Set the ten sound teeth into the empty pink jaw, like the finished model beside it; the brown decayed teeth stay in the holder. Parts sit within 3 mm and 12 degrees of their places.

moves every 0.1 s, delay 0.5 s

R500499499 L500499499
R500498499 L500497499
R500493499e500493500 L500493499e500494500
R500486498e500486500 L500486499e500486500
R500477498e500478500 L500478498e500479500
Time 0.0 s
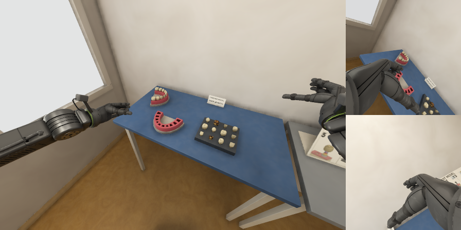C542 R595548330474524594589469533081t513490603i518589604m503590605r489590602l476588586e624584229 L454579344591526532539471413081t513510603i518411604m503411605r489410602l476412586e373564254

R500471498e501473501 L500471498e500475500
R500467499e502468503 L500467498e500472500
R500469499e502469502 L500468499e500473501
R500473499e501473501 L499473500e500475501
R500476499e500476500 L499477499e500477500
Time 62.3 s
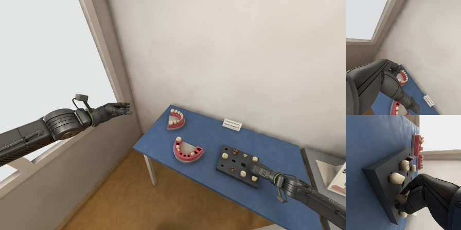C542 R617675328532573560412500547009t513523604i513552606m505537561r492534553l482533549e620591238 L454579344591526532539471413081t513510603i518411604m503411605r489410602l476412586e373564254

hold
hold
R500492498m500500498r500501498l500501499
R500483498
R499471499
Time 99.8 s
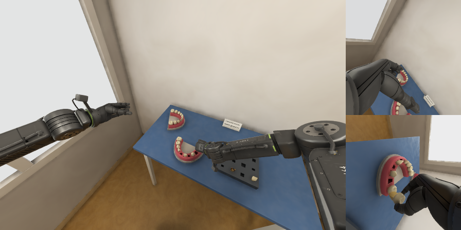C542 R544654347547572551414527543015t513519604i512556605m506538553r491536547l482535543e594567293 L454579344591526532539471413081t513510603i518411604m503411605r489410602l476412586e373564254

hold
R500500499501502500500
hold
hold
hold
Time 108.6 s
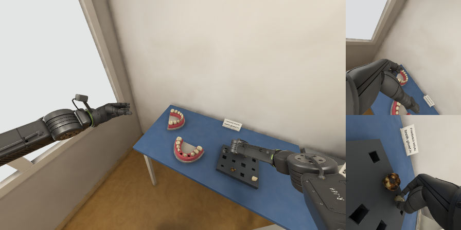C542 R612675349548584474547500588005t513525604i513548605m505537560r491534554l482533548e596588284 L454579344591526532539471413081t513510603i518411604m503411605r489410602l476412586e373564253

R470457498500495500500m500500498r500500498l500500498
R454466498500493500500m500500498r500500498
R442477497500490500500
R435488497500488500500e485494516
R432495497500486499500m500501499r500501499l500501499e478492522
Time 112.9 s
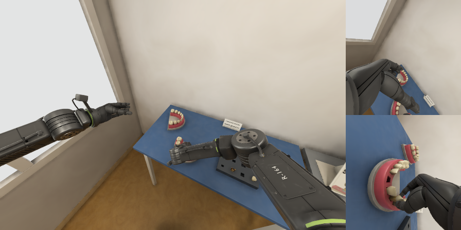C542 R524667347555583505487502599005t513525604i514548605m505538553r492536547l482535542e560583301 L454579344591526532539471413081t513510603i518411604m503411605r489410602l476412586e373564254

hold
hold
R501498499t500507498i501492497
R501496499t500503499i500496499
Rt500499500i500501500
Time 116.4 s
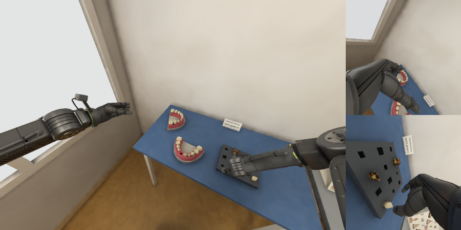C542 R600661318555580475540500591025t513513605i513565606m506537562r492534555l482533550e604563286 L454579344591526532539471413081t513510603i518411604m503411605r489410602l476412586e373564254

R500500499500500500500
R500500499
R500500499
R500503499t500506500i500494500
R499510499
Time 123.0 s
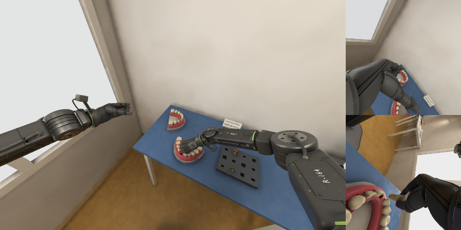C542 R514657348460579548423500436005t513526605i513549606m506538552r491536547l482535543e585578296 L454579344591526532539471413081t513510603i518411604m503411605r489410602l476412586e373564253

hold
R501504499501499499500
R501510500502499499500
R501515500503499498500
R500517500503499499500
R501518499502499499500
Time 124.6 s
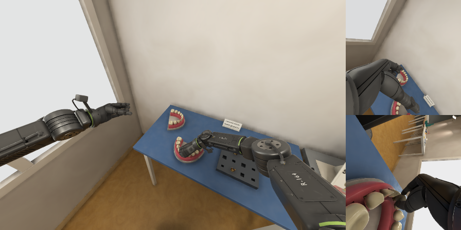C542 R513669349458578546430504429005t513526605i513549606m506538552r491536547l482535543e575588296 L454579344591526532539471413081t513510603i518411604m503411605r489410602l476412586e373564253

hold
R501498499t500506499i501493498
R501496499t500501500i500499500
Rt500499500i500501500
R501497498t500499500i500501500
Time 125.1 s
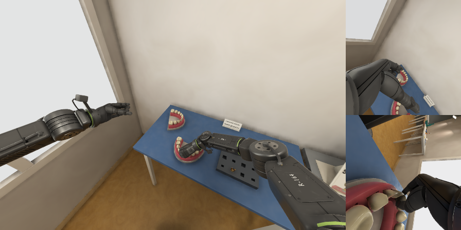C542 R513671349458578546430504429005t513526605i513549606m506538552r491536547l482535543e574589296 L454579344591526532539471413081t513510603i518411604m503411605r489410602l476412586e373564253

Rt500498500i500502500
Rt500498500i500503500
Rt500493499i499508499m500499502r500500501l500499502
Rt500495499m500500504r500499503l500499503
Rt500498500m500499507r501497504l501498505
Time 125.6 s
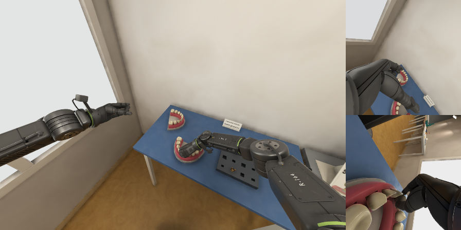C542 R513670349458578546430504429007t513525605i513551606m506538552r491536547l482535543e574589296 L454579344591526532539471413081t513510603i518411604m503411605r489410602l476412586e373564253

Ri500502500m500499506r500499505l500500503
Rm499499505l500500503
Rt500499500r500500502
R501492499t500494500i500506500m500500502r500500502
R501483499t500488500i500511500
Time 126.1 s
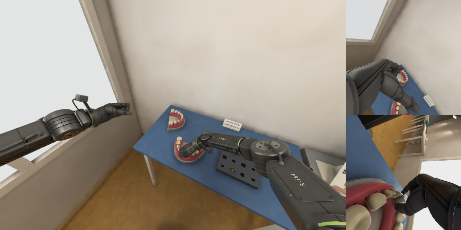C542 R513670349458578546430504429016t513519604i512558605m506538555r491535549l481534545e574588296 L454579344591526532539471413081t513510603i518411604m503411605r489410602l476412586e373564253

R502470499t500484500i500516500r500500502l501500501
R503460498501502500500t500482500i500517500
R509452496500505500500t500482499i500517499
R517447493500510501500t500486498i500513498l500499501
R529447489500515501500
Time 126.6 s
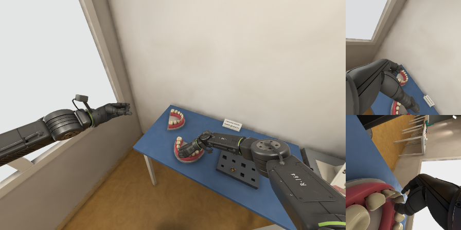C542 R513669349458578546430504429020t513516605i512563606m505536562r492534554l481534549e575588296 L454579344591526532539471413081t513510603i518411604m503411605r489410602l476412586e373564253

R540452486500520502500
R549464483500522502500
R556476481500524502500
R560488480501524502500
R562494480501524502500
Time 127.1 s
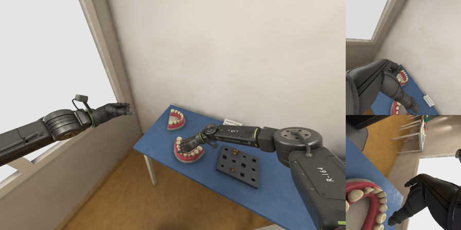C542 R516651348462578550424505435058t513491604i512588604m506536562r492534555l482533550e586575296 L454579344591526532539471413081t513510603i518411604m503411605r489410602l476412586e373563253

R560498481501523501500
R556500482501521501500
R548500484500517501500
R539500487500512501500
R525500491500507500500
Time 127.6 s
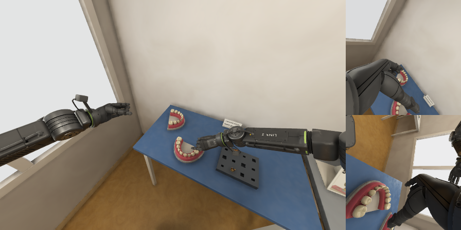C542 R539638342479576561407503464061t512489603i512589604m506536562r492534555l482533550e608560283 L454579344591526532539471413081t513510603i518411604m503411605r489410602l476412586e373564254

hold
R504500498
hold
hold
hold
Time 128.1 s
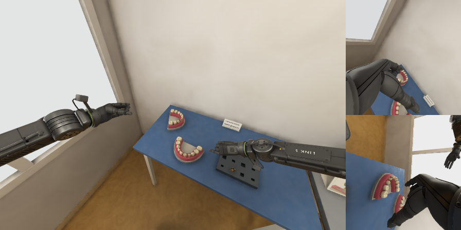C542 R560638335494576565401501490061t512489603i512589604m506536562r492534555l482533550e621559265 L454579344591526532539471413081t513510603i518411604m503411605r489410602l476412586e373564254

hold
R499499499
hold
hold
hold
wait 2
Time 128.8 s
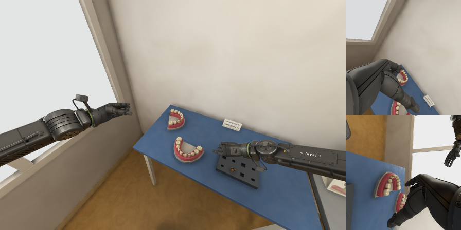C542 R562638335496576565400502491061t512489603i512589604m506536562r492534555l482533550e622559262 L454579344591526532539471413081t513510603i518411604m503411605r489410602l476412586e373564254

hold
hold
hold
hold
hold
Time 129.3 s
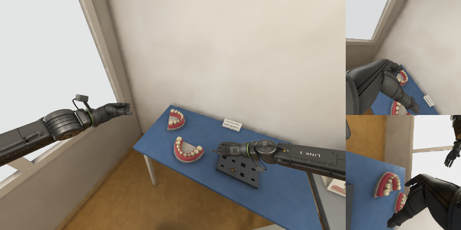C542 R562638335496576565400502491061t512489603i512589604m506536562r492534555l482533550e622559262 L454579344591526532539471413081t513510603i518411604m503411605r489410602l476412586e373564254

hold
hold
hold
hold
hold
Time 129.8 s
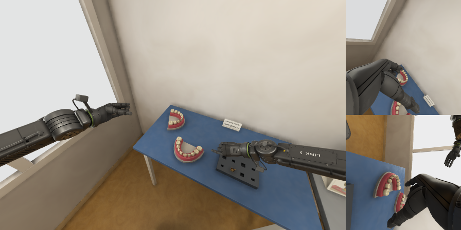C542 R562638335496576565400502491061t512489603i512589604m506536562r492534555l482533550e622559262 L454579344591526532539471413081t513510603i518411604m503411605r489410602l476412586e373564254

done
